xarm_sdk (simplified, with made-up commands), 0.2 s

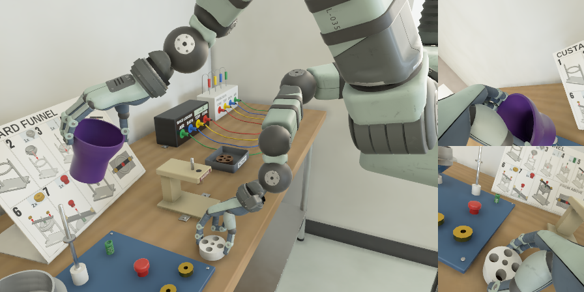R 358 268 818, -4 49 -87, 100 8 0, 51, tips 13 8 105, 20 72 106, 5 71 105, -8 34 53. L 472 421 1105, 37 19 -91, -34 -88 -32, 79, tips 12 8 104, 17 -84 105, 3 -83 106, -11 -82 103. Base. Camera 23 684 1289, 55 -73 -40, -81 -59 -3
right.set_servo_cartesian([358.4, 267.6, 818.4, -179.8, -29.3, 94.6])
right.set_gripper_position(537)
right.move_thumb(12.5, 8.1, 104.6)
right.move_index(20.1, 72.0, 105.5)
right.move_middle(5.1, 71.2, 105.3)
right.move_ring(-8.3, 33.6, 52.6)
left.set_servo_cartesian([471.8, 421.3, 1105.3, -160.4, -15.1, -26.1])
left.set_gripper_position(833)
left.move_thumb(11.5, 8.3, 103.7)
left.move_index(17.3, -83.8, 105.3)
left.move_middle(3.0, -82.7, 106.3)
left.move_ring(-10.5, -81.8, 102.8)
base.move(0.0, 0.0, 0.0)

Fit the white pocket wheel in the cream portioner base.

right.set_servo_cartesian([359.0, 267.3, 830.5, -179.8, -29.3, 94.6])
right.set_gripper_position(379)
right.move_thumb(13.7, 28.7, 101.5)
right.move_index(19.1, 60.4, 104.4)
right.move_middle(5.1, 60.4, 103.0)
right.move_ring(-8.3, 33.6, 50.6)
left.set_servo_cartesian([471.9, 421.2, 1105.6, -160.3, -15.1, -26.1])
left.set_gripper_position(670)
left.move_thumb(10.5, -14.8, 106.8)
left.move_index(16.0, -72.8, 107.4)
left.move_middle(3.2, -73.9, 106.3)
left.move_ring(-10.0, -77.0, 103.5)
